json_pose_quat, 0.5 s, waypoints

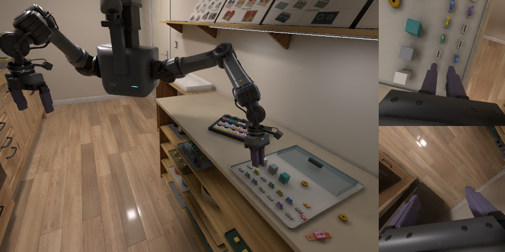R 566 -113 279, 0 0 -100, 0 100 0, 94. L 460 725 75, 24 21 -95, 64 -77 0, 22. Base. Camera 1123 502 572, -88 -9 -47, -13 99 5
{"right": {"position": [0.566, -0.113, 0.279], "rotation": [0.000, 0.000, -1.000, 0.000], "gripper": 0.094}, "left": {"position": [0.460, 0.725, 0.075], "rotation": [0.057, -0.928, -0.335, -0.152], "gripper": 0.022}, "base": [0.000, 0.000, 0.000]}

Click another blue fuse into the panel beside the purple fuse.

{"left": {"position": [0.510, 0.718, 0.053], "rotation": [0.039, -0.948, -0.291, -0.118]}}
